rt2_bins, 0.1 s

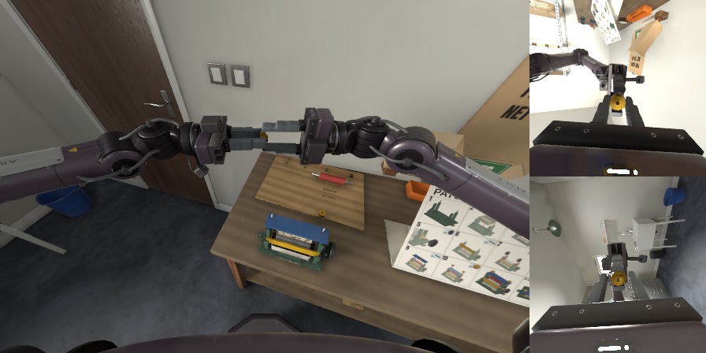R 452 -8 1237, 3 100 0, 0 0 -100, 38. L 451 8 1237, 2 -100 0, 100 2 0, 27. Base. Camera 136 0 1451, 69 0 -73, 0 -100 0

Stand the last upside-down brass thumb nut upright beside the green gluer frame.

0 128 124 128 128 128 128 166 128 128 128 128 128 128 215 128 128 128
